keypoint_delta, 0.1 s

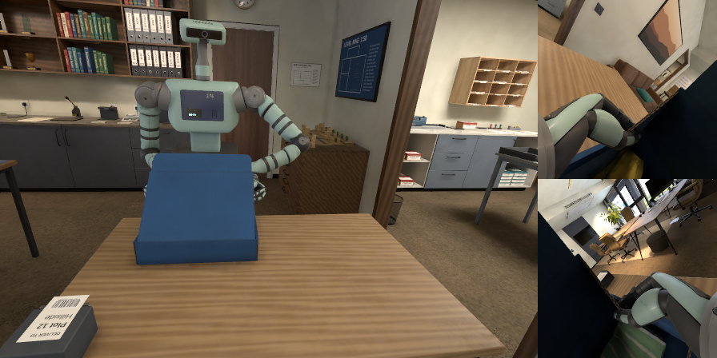R -390 410 861, 59 20 -79, -80 26 -53, 2, tips 14 29 105, 18 43 106, 3 44 105. L -44 404 897, -34 10 -93, -93 -21 31, 4, tips 15 -28 104, 16 -43 106, 4 -47 107. Base. Camera 566, 2 35 94, 100 -5 0

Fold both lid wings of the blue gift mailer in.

R502517505498499498505497503t501519492i499485494m500498499 L498520505499491500491489501t506482494i501515494m500515492 B500500500
